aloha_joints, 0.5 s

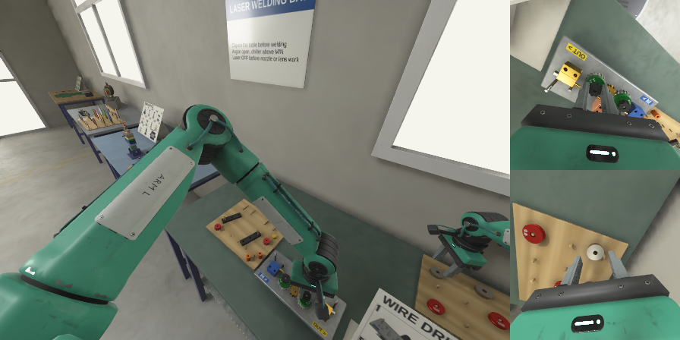R joints 92 55 -120 70 -78 63 -80, 650 -513 65, 0 1 -100, 100 5 0, 51. L joints 107 -2 -128 108 96 -49 99, 420 -59 90, 0 1 -100, 5 100 1, 22. Torso joints 738. Base. Camera 143 20 689, 81 22 -55, 26 -96 0
[1.860, -0.033, -2.230, 1.891, 1.682, -0.862, 1.730, 0.20, 1.608, 0.953, -2.100, 1.228, -1.363, 1.106, -1.397, 0.47, 0.738, 0.000, 0.000, 0.000]

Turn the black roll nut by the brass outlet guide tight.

[1.827, -0.006, -2.200, 1.888, 1.660, -0.898, 0.692, 0.12, 1.606, 0.953, -2.100, 1.227, -1.362, 1.105, -1.398, 0.47, 0.739, 0.000, 0.000, 0.000]
